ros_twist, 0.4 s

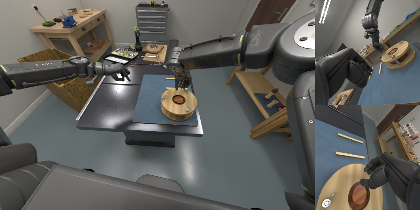R 578 -19 134, -10 4 -99, 86 -51 -10, 22, tips 13 22 104, 18 56 105, 3 57 105, -11 57 102, -23 59 92. L 528 237 185, 24 -52 -82, -35 74 -57, 0, tips 17 -37 67, 15 -40 105, 5 -37 62, -8 -34 56, -19 -33 50. Base. Camera 129 16 517, 62 11 -78, 18 -98 0

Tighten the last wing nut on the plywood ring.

right_twist: {linear: {x: -0.086, y: 0.099, z: -0.002}, angular: {x: 0.00, y: 0.01, z: 1.93}}
right_gripper: {position: 0.022}
right_thumb: {thumb_x: 0.000, thumb_y: 0.000, thumb_z: 0.000}
right_index: {index_x: 0.000, index_y: 0.000, index_z: 0.000}
right_middle: {middle_x: 0.000, middle_y: 0.000, middle_z: 0.000}
right_ring: {ring_x: 0.000, ring_y: 0.000, ring_z: 0.000}
right_little: {little_x: 0.000, little_y: 0.000, little_z: 0.000}
left_twist: {linear: {x: 0.000, y: 0.000, z: 0.000}, angular: {x: 0.00, y: 0.00, z: 0.00}}
left_gripper: {position: 0.000}
left_thumb: {thumb_x: 0.000, thumb_y: 0.000, thumb_z: 0.000}
left_index: {index_x: 0.000, index_y: 0.000, index_z: 0.000}
left_middle: {middle_x: 0.000, middle_y: 0.000, middle_z: 0.000}
left_ring: {ring_x: 0.000, ring_y: 0.000, ring_z: 0.000}
left_little: {little_x: 0.000, little_y: 0.000, little_z: 0.000}
cmd_vel: {linear: {x: 0.000, y: 0.000}, angular: {z: 0.000}}
